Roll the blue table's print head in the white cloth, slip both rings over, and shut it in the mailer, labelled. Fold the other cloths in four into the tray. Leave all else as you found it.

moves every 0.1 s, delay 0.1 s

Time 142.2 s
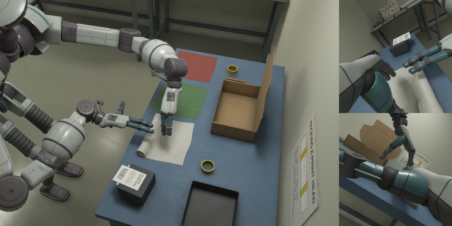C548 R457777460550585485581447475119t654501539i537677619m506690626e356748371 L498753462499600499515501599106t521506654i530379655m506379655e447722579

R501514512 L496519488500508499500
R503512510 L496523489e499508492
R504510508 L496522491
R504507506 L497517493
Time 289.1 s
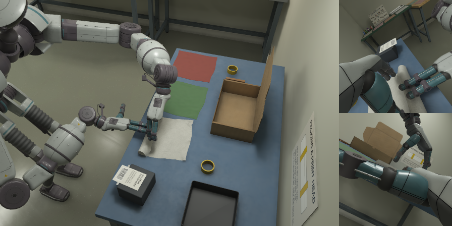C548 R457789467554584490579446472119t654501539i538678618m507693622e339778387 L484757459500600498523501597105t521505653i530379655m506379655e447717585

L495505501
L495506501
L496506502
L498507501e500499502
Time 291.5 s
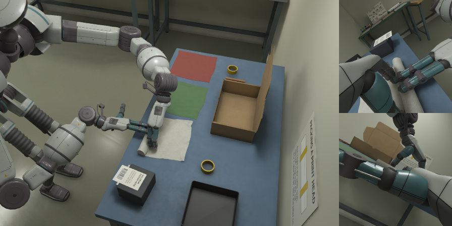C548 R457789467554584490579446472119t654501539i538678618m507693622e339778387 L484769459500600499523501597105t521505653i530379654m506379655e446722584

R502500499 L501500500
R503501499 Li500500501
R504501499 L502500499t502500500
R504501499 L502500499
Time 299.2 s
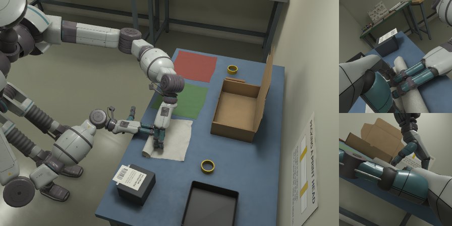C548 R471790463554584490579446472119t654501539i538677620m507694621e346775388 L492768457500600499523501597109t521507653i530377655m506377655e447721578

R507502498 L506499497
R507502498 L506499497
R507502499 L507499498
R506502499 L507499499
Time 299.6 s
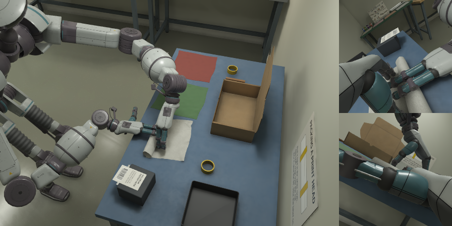C548 R473790462554584490579445472119t654501539i538677620m507694620e347775388 L495767456500600499523501597109t521507653i530377655m506377655e448720576

R505502499 L505499499
R504502499m499499501 L504499499
Rm499500500
Rm499498502
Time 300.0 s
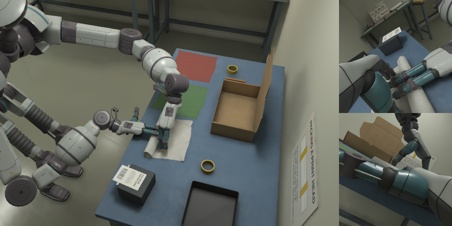C548 R475790462554584490579446472119t654501539i538677619m506694621e348775389 L497767456500600499523501597109t521507653i530377655m506377655e448720575

R500501501m500497504
hold
Rm500497503
hold
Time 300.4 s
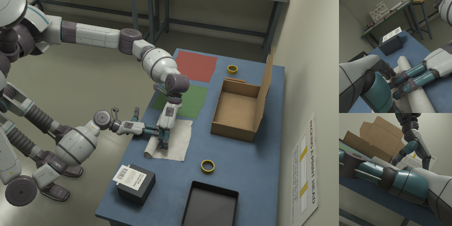C548 R475790462554584490579446472119t654501539i538677620m506692623e348775389 L497767455500600499523501597109t521507653i530377655m506377655e448720575

L501500500
L503497501
L507493502
L512488502
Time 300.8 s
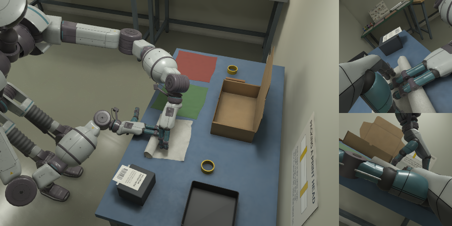C548 R475790462554584490579446472119t654501539i538677619m506689626e348775389 L498766456500600499523501597109t521507653i530377655m506377655e448719574

L517484503
L520481504
L521481505
L522481505e503485490
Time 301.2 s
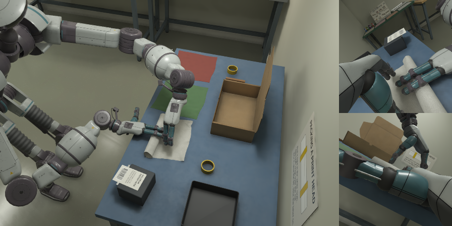C548 R475790462554584490579446472119t654501539i538677619m506689626e348775389 L504760457500600499523501597109t521507653i530377655m506377655e449716571

L522480505e503483490
L522480506
L521482508
L522482510
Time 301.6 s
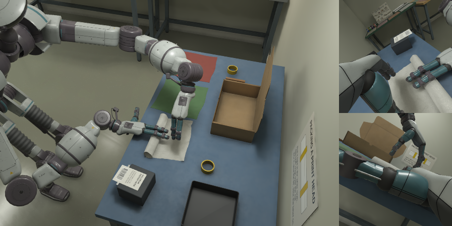C548 R475790462554584490579446472119t654501539i538678619m506689626e347775389 L513752459500600499523501597109t521507653i530377655m506377655e450710567

L521483511
L520484510
L518485509
L515489507
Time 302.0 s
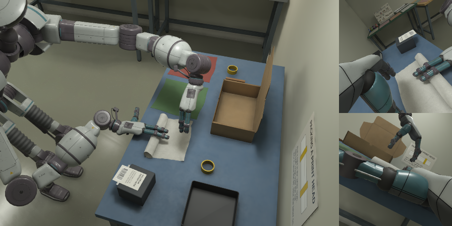C548 R475790462554584490579446472119t654501539i538678619m506689626e347775389 L521745464500600499523501597109t521507653i530377655m506377655e451705563

L510492505
L505497502
hold
L500501500
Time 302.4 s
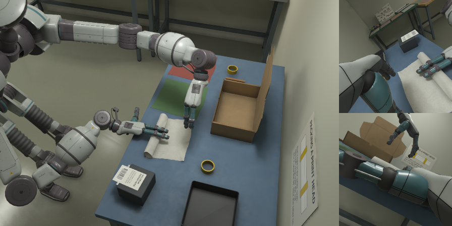C548 R475790462554584490579446472119t654501539i538678619m506689626e347775389 L525742465500600499523501597109t521507653i530377655m506377655e451703561

hold
hold
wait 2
R502501499
R503501499
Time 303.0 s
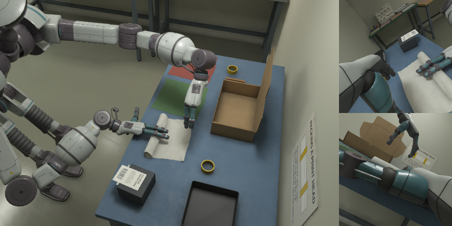C548 R475790462554584490579446472119t654501539i538678619m506689626e347775389 L524742465500600499523501597109t521507653i530377655m506377655e451703561

R505501499
R507501498
R508500497
R509500497e507496500
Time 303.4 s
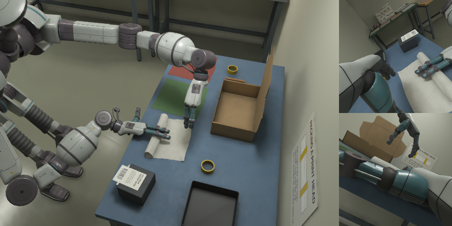C548 R478790461554584491579446472119t654501539i538678619m506689626e349775389 L524742465500600499523501597109t521507653i530377655m506377655e451703561

R510501497
R510501497
R509501497
R509501497
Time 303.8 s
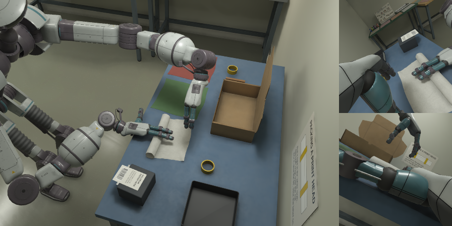C548 R481790460554584490579446472119t654501539i538678619m506689626e351774389 L524742465500600499523501597109t521507653i530377655m506377655e451703561

R509501497
R509500497
R509501497
R509501497
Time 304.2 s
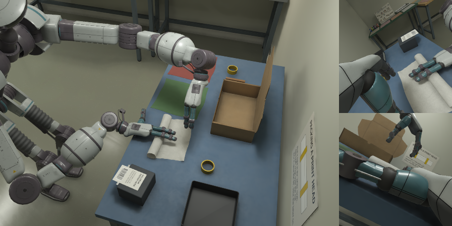C548 R485790459554584490579446472119t654501539i538677619m506689626e352773390 L524742465500600499523501597109t521507653i530377655m506377655e451703561

R509501498e506497500
R509501498e506496500
R509501498
R509501497
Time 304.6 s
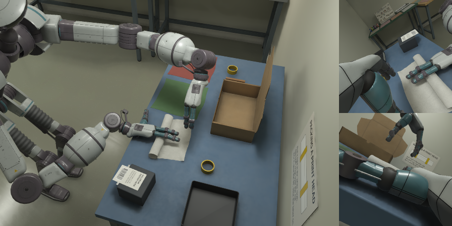C548 R488790458554584491579446472119t654501539i538677619m506689626e354772390 L524742465500600499523501597109t521507653i530377655m506377655e451703561

R509501497
R509501497
R509501498
R508501498
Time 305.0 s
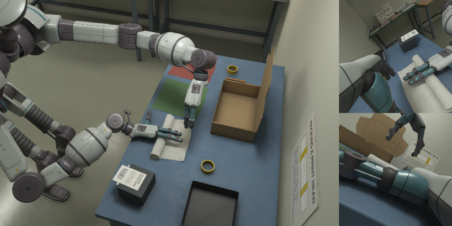C548 R492790457554584491579446472119t654501539i538677619m506689626e356772391 L524742465500600499523501597109t521507653i530377655m506377655e451703561

R506501498
R504501498
R502501499
hold
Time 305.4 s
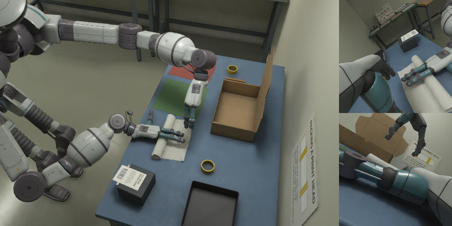C548 R493790457554584491579446472119t654501539i538677619m506689626e357771392 L524742465500600499523501597109t521507653i530377655m506377655e451703561

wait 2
Re503495497
Re508486491
Re512478486
Re514473484
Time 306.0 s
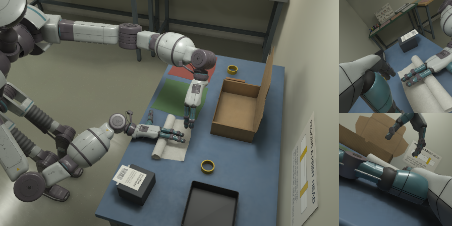C548 R493790457554584490579446472119t654501539i538677619m506689626e359767388 L524742465500600499523501597109t521507653i530377655m506377655e451703561

Re514472485
Re514471486
R500502500e514472488
Re514471489
